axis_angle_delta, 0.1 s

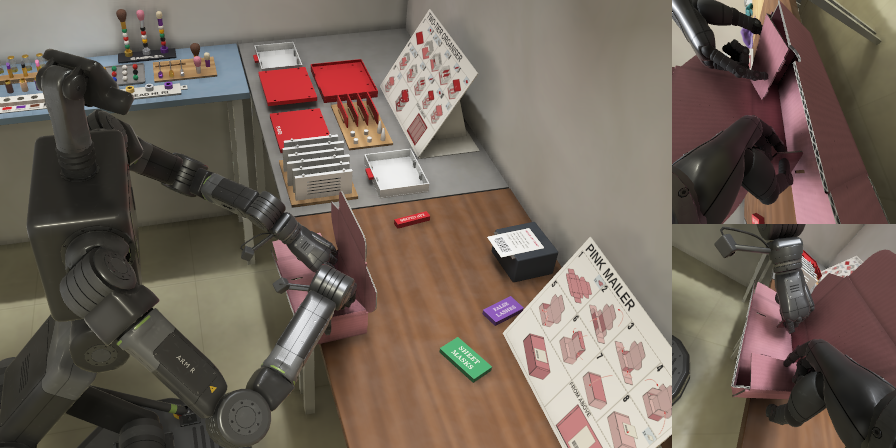R 447 -98 868, 0 0 -100, 34 94 0, 42, tips 15 8 124, 15 88 125, 6 43 74, -10 40 66, -21 39 60. L 483 78 827, 49 24 -84, -44 90 0, 0, tips 16 -36 107, 19 -50 108, 6 -45 62, -10 -43 56, -22 -42 51. Base. Camera 180 -1197 2088, 19 74 -65, 97 -24 1

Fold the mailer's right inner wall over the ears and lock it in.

right position: -1.0 0.0 -0.1; rotation: 0.19 -0.04 -0.98 8.2; gripper: 4.7; thumb: 0.0 -0.2 0.0; index: 0.0 0.4 0.0; middle: -0.1 0.1 -0.1; ring: 0.0 0.0 -0.1; little: 0.0 0.0 0.0
left position: 0.1 0.2 -1.0; rotation: 0.41 0.90 -0.13 0.7; thumb: 0.4 -2.0 -1.2; index: 0.4 1.7 -1.2; middle: 0.0 0.1 0.0; ring: 0.0 0.0 0.0; little: 0.0 0.0 0.0
base: 0.0 0.0 0.0
